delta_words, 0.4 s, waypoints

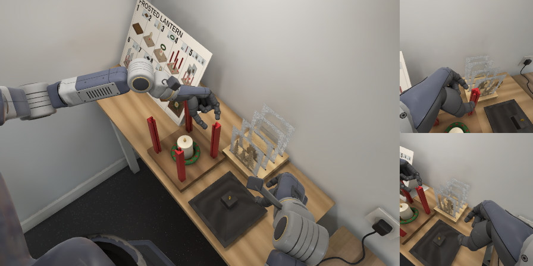R 161 667 274, -32 91 28, 65 0 76, 19, tips 15 23 124, 15 71 126, 6 43 74, -10 40 66, -21 39 59. L 35 692 504, 43 77 -47, -75 1 -66, 19, tips 15 -23 125, 15 -71 126, 6 -43 71, -10 -41 61, -22 -40 56. Base. Camera 900, 1 83 55, 100 -1 0

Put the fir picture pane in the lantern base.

R right 0 open 1t500500500i499500499m500500500r500500499l500500500 L left 2 up 5 away 2 cw 1 open 1t500500500i500501500m500500502r500500504l500500503 B500500500
